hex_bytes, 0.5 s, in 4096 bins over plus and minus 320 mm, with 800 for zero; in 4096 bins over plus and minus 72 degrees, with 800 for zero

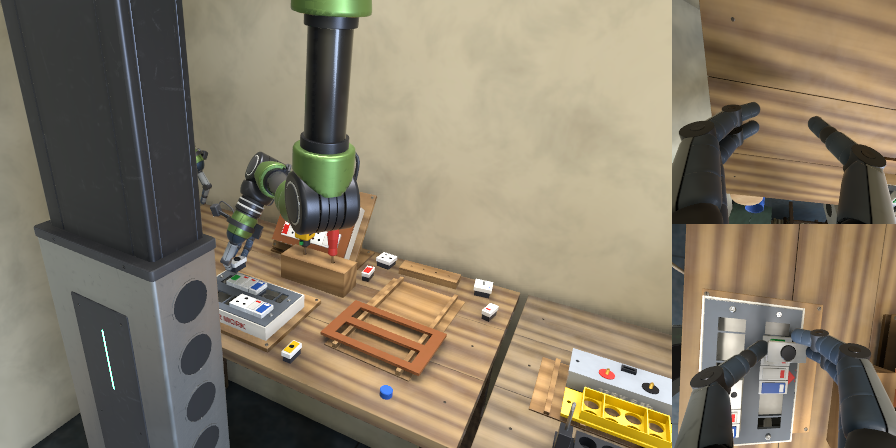R -225 567 1028, -27 92 28, 32 -19 93, 31, tips 0 -25 144, 12 16 144, -12 30 147. L -416 553 1383, 0 100 0, 91 0 -41, 53, tips 0 36 146, 12 -34 146, -12 -35 147. Base. Camera 676, 1 41 91, 100 -3 0

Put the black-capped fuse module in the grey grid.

81A7EF83E7F880C7FDDF18008008008008008008007F87FE800800800800800800942800800800800800800800800800800800800
